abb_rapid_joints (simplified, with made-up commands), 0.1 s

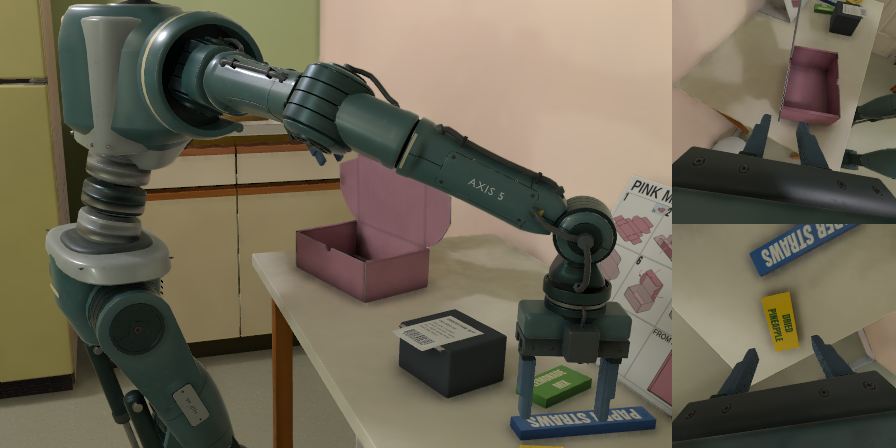R joints 64 91 -95 50 113 -67 -102, 248 -748 888, 1 2 -100, 83 -56 0, 74. L joints 55 54 -56 95 106 -66 -62, 499 173 989, 11 -70 -70, -99 -5 -10, 36. Torso joints 441. Base. Camera -373 -1259 1320, 51 82 -28, 85 -53 1
T_ROB_R: MoveAbsJ [63.7,90.6,-95.1,49.6,112.9,-67.1,-102.3], v10, fine, tool0;
T_ROB_R: g_MoveTo 74.1;
T_ROB_L: MoveAbsJ [54.9,53.9,-56.2,94.6,105.7,-65.5,-62.0], v10, fine, tool0;
T_ROB_L: g_MoveTo 36.3;
Set_torso [441.4];
Set_base [0.0,0.0,0.0];

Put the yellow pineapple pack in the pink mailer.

T_ROB_R: MoveAbsJ [63.8,90.7,-95.1,49.7,112.8,-67.1,-102.2], v10, fine, tool0;
T_ROB_L: MoveAbsJ [55.4,54.1,-57.0,94.5,106.1,-65.2,-62.1], v40, fine, tool0;
